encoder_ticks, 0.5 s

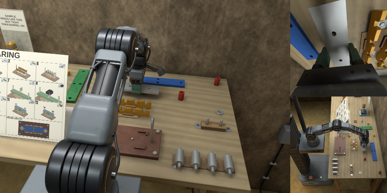R joints 2 59 62 0 59 -91, 654 -23 894, 0 0 -100, -100 1 0, 53. Torso joints 526. Base. Camera -244 -149 1522, 80 8 -60, 13 -99 3
2072,2714,2755,2045,2723,1011,53,526,0,0,2048

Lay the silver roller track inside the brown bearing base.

2092,2472,3120,2043,2600,992,43,527,0,0,2048
